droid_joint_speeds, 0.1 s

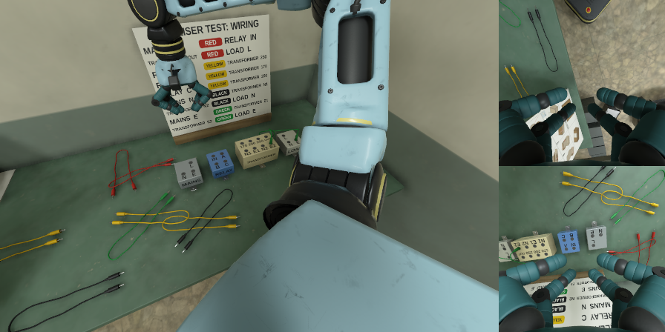R joints -21 135 22 98 130 -80 -26, 460 -329 331, 0 0 -100, 68 74 0, 33, tips 19 -24 109, 19 24 109, -19 17 131, -19 -16 131. L joints 132 62 -118 98 110 -98 -15, 460 336 330, 0 0 -100, -67 74 0, 32, tips 19 24 109, 19 -24 109, -19 -17 131, -19 16 131. Torso joints 772. Base. Head -57 50. Camera 95 -57 618, 34 -54 -77, -84 -54 0

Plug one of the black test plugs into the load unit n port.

[0.01, 0.04, 0.03, 0.04, 0.02, 0.01, 0.06, 0.71, 0.000, 0.000, 0.000, 0.000, 0.000, 0.000, 0.000, 0.000, 0.000, 0.000, 0.000, 0.000, 0.01, 0.07, -0.01, 0.00, -0.02, -0.01, -0.06, 0.71, 0.000, 0.000, 0.000, 0.000, 0.000, 0.000, 0.000, 0.000, 0.000, 0.000, 0.000, 0.000, 0.000, 0.001, -0.005, 0.00, 0.00, 0.00]
